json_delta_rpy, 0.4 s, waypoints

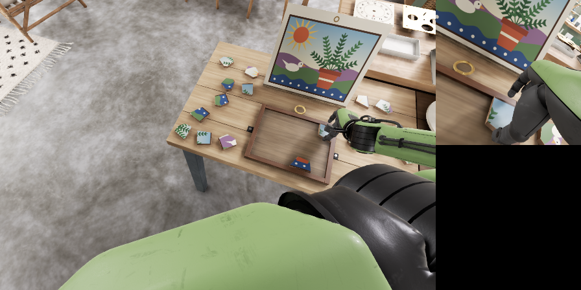R 350 -496 42, 14 2 -99, 74 -66 10, 39, tips 15 10 125, 15 84 126, 7 44 74, -10 40 66. Base. Head -17 64. Camera 109 -19 684, 42 -13 -90, -30 -95 0

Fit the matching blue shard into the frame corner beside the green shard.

{"arm": {"position": {"x": 21.4, "y": -15.7, "z": 10.1}, "rotation": {"roll": -5.3, "pitch": 4.6, "yaw": 18.7}, "thumb": {"thumb_x": -0.1, "thumb_y": -0.1, "thumb_z": 0.0}, "index": {"index_x": 0.0, "index_y": 0.4, "index_z": 0.0}, "middle": {"middle_x": 0.0, "middle_y": -0.2, "middle_z": -0.7}, "ring": {"ring_x": 0.0, "ring_y": 0.0, "ring_z": 0.1}}}
